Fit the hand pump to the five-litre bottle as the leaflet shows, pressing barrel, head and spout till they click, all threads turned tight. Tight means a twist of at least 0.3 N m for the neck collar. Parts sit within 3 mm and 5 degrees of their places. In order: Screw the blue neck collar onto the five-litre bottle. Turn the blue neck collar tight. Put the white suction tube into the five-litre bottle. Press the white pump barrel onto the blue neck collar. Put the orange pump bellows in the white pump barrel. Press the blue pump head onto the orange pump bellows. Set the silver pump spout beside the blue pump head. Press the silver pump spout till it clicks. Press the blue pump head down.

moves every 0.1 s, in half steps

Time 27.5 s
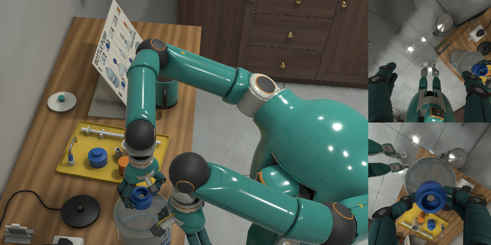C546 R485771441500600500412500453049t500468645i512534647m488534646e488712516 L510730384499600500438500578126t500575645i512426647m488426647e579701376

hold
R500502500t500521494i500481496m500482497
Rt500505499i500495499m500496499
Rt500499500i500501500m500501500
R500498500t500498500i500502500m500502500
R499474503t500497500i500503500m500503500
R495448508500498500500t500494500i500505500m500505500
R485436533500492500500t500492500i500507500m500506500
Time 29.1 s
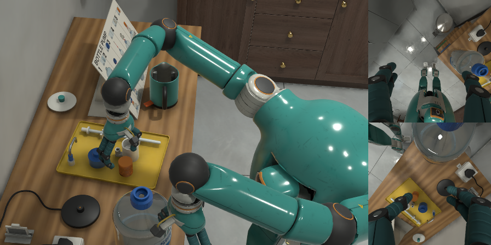C546 R467770478501600499427500432068t500457645i512542647m488542647e496715547 L510731384499600500438500578126t500575645i512426647m488426647e579701376

R457548584500482500500
R457550584500482500500
R459552586500482500500
R459552586500482500500
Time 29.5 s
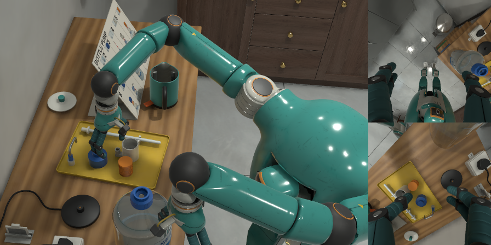C546 R457781496502600499437500422068t500457645i512542647m488542647e501719557 L510730385499600500438500578126t500575645i512426647m488426647e579701376

R457550584501482502500
R457550584501482502500
R457550584500482500500
R457550584500484500500
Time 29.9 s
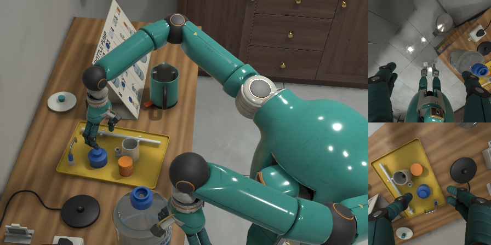C546 R448792515503600499448500414068t500457645i512542647m488542647e504721562 L510730384499600500438500578126t500575645i512426647m488426647e579701376

R457550584501484502500
R457550584501482502500
R459550583500482500500
R459552583500482500500
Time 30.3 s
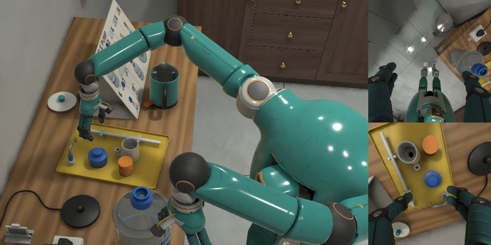C546 R439804534503600499460500408068t500457645i512542647m488542647e503724562 L510730384499600500438500578126t500575645i512426647m488426647e579701376

R457552584501482502500e481518484
R459554583501482502500
R461554578501482502500
R465556570500484500500
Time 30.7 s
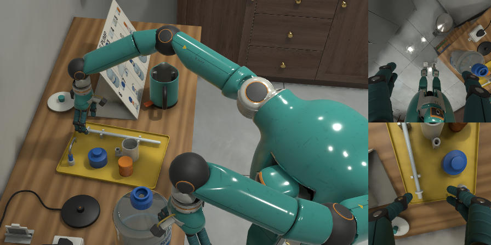C546 R431814550503600499471500404068t500457645i512542647m488542647e498731558 L510731384499600500438500578126t500575645i512426647m488426647e579701376

R471554557500486500500
R482550536501490502500
R491542517
R496526505501498502500
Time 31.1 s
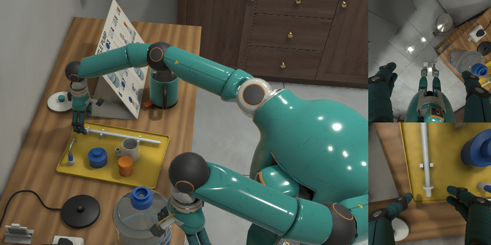C546 R426825560504600499480500402068t500457645i512542647m488542647e493742552 L510731385499600500438500578126t500575645i512426647m488426647e579701376

R500512500
R500504500
hold
hold
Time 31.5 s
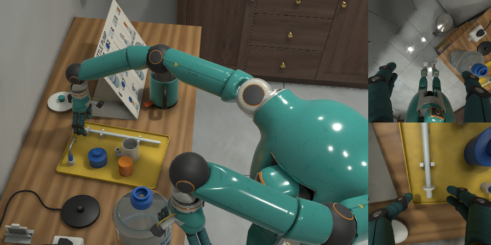C546 R425828561503600499480500402068t500457645i512542647m488542647e493743552 L510730384499600500438500578126t500575645i512426647m488426647e579701376

R499516498t500505501i500496500m500496500
R496528498t500512501i500488500m500488500
R497530499t500504500i500497500m500497500
R498524501t500514498i500489499m500489499
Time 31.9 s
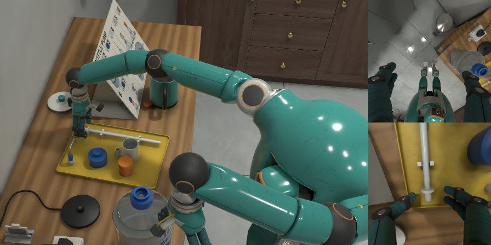C546 R425832560503600499480500402055t500464646i512536647m488536647e492747550 L510731384499600500438500578126t500575645i512426647m488426647e579701376

R500516500t500504500i500495500m500495500
R500508500t500511498i500491499m500491499
R500502500t500499501i500499500m500499500
hold
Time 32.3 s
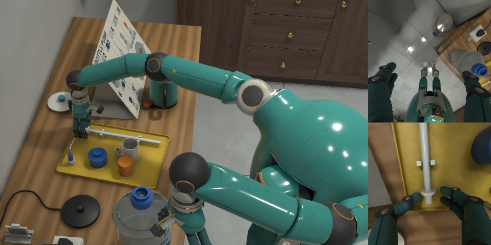C546 R425835561503600499480500402040t500472645i512529646m488529646e492749550 L510730385499600500438500578126t500575645i512426647m488426647e579701376

Rt500496501
hold
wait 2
R500500500502498499500t500505500i500496500m500496500
R499498498
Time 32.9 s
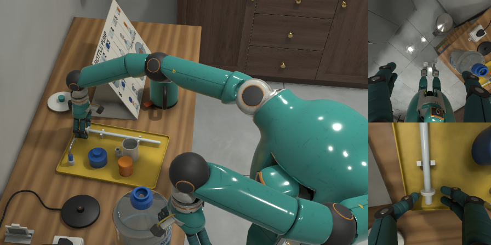C546 R425835561504600500481501402040t500471646i512528646m488528646e491749549 L510730384499600500438500578126t500575645i512426647m488426647e579701376

Rt500505500i500496500m500496500
R500500500t500505500i500496500m500496500
R500502500t500505500i500496500m500496500
Rt500505500i500496500m500496500
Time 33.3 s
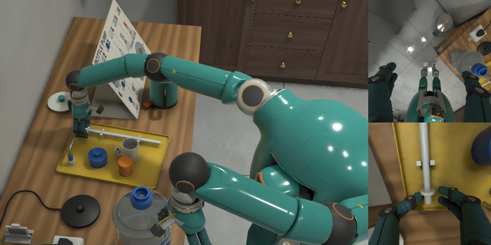C546 R425835560504600500481501402029t500477645i512524646m488524646e491749549 L510730384499600500438500578126t500575645i512426647m488426647e579701376

Rt500505500i500496500m500496500
Rt500505500i500496500m500496500
Rt500505500i500496500m500496500
Rt500505500i500496500m500496500
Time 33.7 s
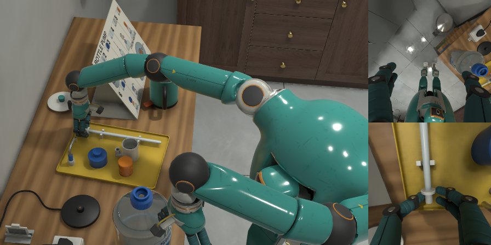C546 R425835560504600500481501402019t500483646i512520646m488519646e491749549 L510730384499600500438500578126t500575645i512426647m488426647e579701376

Rt500505500i500496500m500496500
Rt500499500i500501500m500496500
Rt500499500m500496501
Rm500496500
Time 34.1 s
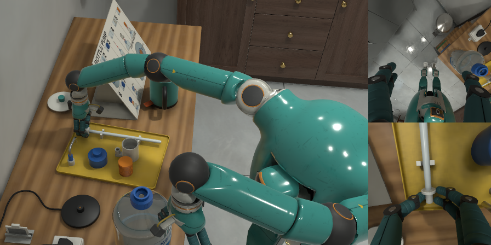C546 R425835560504600500481501402018t500483646i512520647m488515646e491749549 L510731384499600500438500578126t500575645i512426647m488426647e579701376

Rm500495500
Rm500495500
Rt500502499m500499500
Rt500511496i500493498m500495497
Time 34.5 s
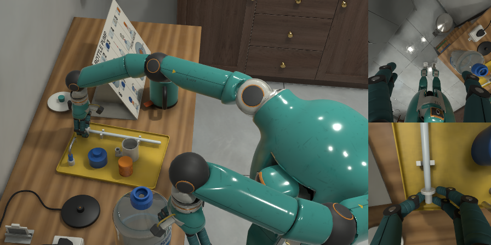C546 R425835560504600500481501402016t500483646i512520647m488512647e491749549 L510731384499600500438500578126t500575645i512426647m488426647e579701376

Rt500519491i500487495m500488494
Rt500524488i500482493m500482491
Rt500522489i500483494
Rt500521490
hold
R500498500
R500480500
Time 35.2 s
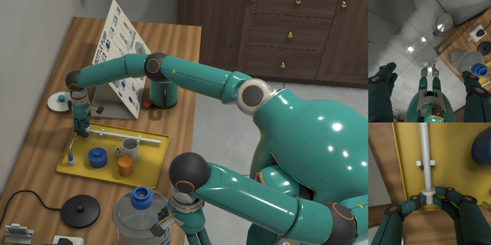C546 R425835560504600500481501402012t500486645i512518646m488512646e491749549 L510730384499600500438500578126t500575645i512426647m488426647e579701376

R500456500
R500428500500500504500e512440523
R502408499500500507500e527422533
R505396497503502512500
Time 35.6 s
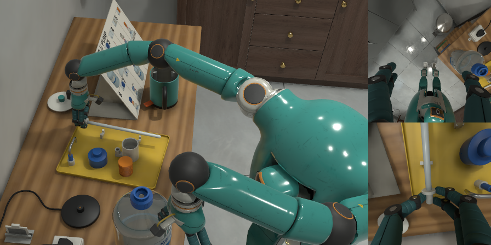C546 R425820560500600500481500402011t500486645i512518646m488512646e495737554 L510730384499600500438500578126t500575645i512426647m488426647e579701376

R506396491504504519500
R507394481505504523500
R512398474504502521500
R515402463504502521500
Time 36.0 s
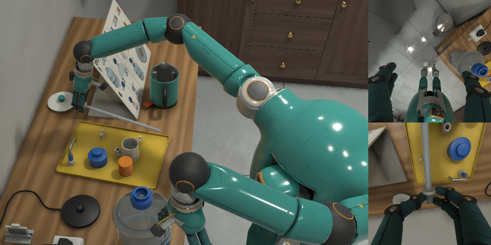C546 R426797557484599504479500402011t500486645i512518646m488512646e507723566 L510730385499600500438500578126t500575645i512426647m488426647e579701376

R517406455505502520500
R520412444505502520500
R523418437505504523500
R524424432505504523500
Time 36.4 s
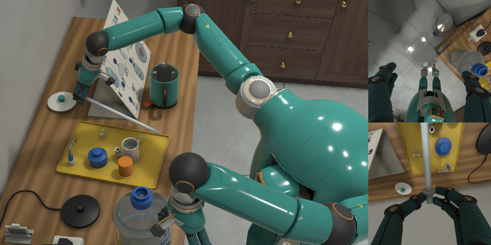C546 R429779547470595508477501403011t500486645i512518646m488512646e516718573 L510731384499600500438500578126t500575645i512426647m488426647e579701376

R525428426505502520500
R526430423505502520500
R527432421505502520500
R527434421505502520500
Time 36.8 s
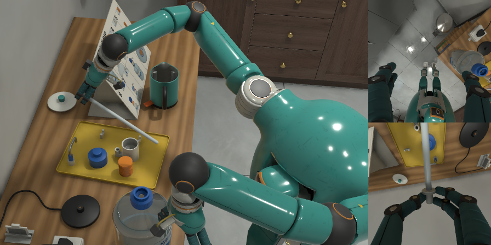C546 R435763531454588512475501403011t500486645i512518646m488512646e517717572 L510731384499600500438500578126t500575645i512426647m488426647e579701376

R528434422506504522500
R527432421506504522500
R525432422506502522500
R526434423506502522500
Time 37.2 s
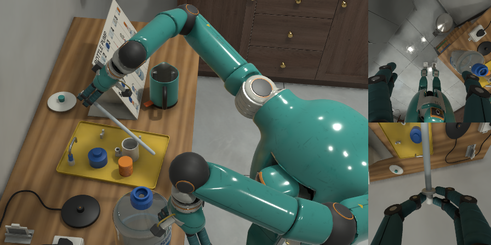C546 R441745511438576518473500404011t500486645i512518646m488512646e510716566 L510730384499600500438500578126t500575645i512426647m488426647e579701376

R526434423505504520500e456486443
R525434422507504519500e455476434
R527432421508502521500e454476427
R525438426508502521500
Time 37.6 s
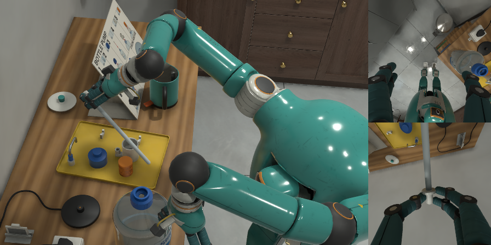C546 R446732496428566522471500404011t500486645i512518646m488512646e500712552 L510730385499600500438500578126t500575645i512426647m488426647e579701376

R522446433507502519500e471474429
R521442431507502519500e491446431
R523436425505502520500e509422427
R526432423506504522500e521414422
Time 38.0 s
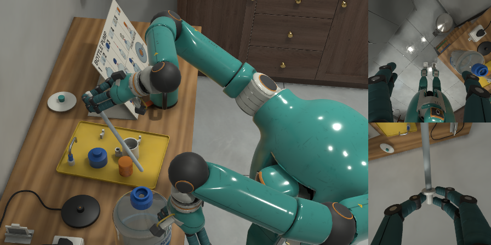C546 R451718480419553526469501405011t500486645i512518646m488512646e497701536 L510731385499600500438500578126t500575645i512426647m488426647e579701376

R528432422507502524500e526420419
R528436422509502523500e530430419
R528434422508502521500e538434416
R531434423508502521500e544440415
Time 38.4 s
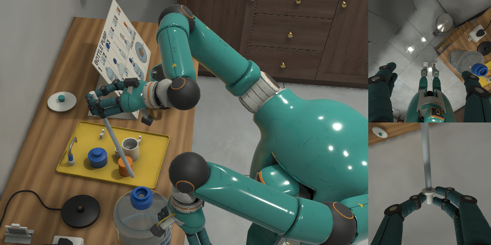C546 R458701461412534532467501406011t500486645i512518646m488512646e505685517 L510730384499600500438500578126t500575645i512426647m488426647e579701377

R538438423506502522500e550448416
R547442427506502522500e557452421 Le498502497
R560450433508502521500e568454424
R570468446510502520500e576458436
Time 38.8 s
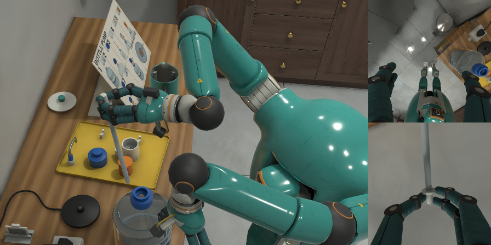C546 R468689445408518535464501407011t500486645i512518646m488512646e518674499 L510732384500600500438500578126t500575645i512426647m488426647e578702376

R581478467507500519500t500520491i500483493e583456459
R573500486505500516500e568468470
R552512494505502511500e549480477
R528518497503502505500e531490481
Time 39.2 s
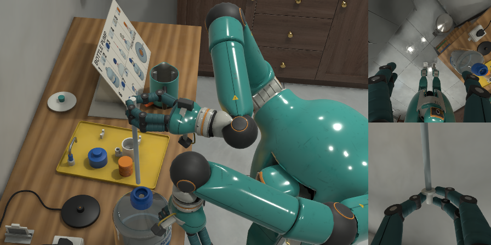C546 R482686441407505536464500407012t500486645i512518646m488511646e533667492 L510730385499600500438500578126t500575645i512426647m488426647e579701376

R510514497
R502506499
hold
hold
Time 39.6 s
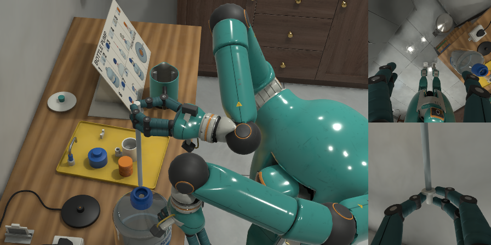C546 R484688440407504537463501407012t500486645i512518646m488511646e534666491 L510731384499600500438500578126t500575645i512426647m488426647e579701376

hold
hold
R501506497t500518491i500485494m500485493
R501510497t500515494i500487496m500487495
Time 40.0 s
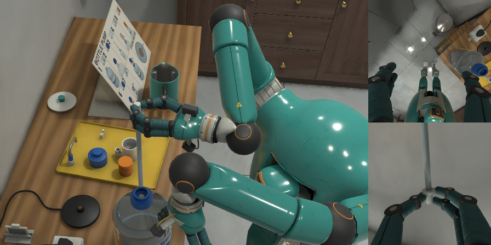C546 R484689440407504537463500407012t500486645i512518646m488512646e534667491 L510731384499600500438500578126t500575645i512426647m488426647e579701376

R502514496t500513495i500489496m500489496
R502516496t500511496i500490497m500490496
R501520497t500510496i500491497
R500524500t500510496i500492497m500491496
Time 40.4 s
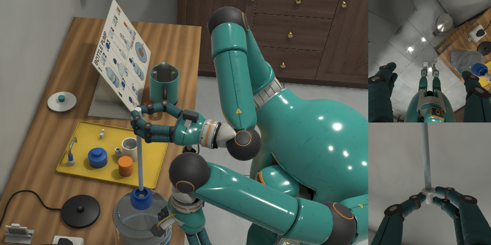C546 R485693439407504537463501407013t500485645i512518646m488512646e533667489 L510730384499600500438500578126t500575645i512426647m488426647e579701376

R500528500t500509496m500492497e502502492
R500530500i500493497
R500528500t500509497i500493498
R501530502m500493497
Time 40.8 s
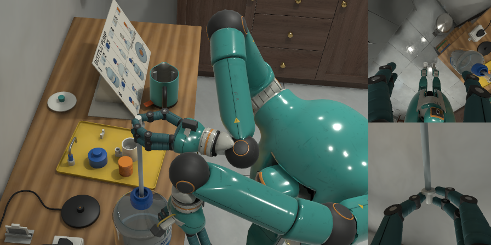C546 R485699440407504537463501407013t500485645i512518646m488512646e533668487 L510730384499600500438500578126t500575645i512426647m488426647e579701376

R501538502
R501548502t500509497
R500562500e492514475
R500576500e504512465
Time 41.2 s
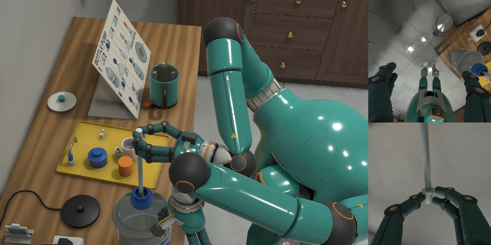C546 R485711440407504536464500407013t500485646i512518646m488512646e530671483 L510730385499600500438500578126t500575645i512426647m488426647e579701376

R501586502e507516458
R501594502497500499500e496528451
R501600502e497532445
R501592502e510532443
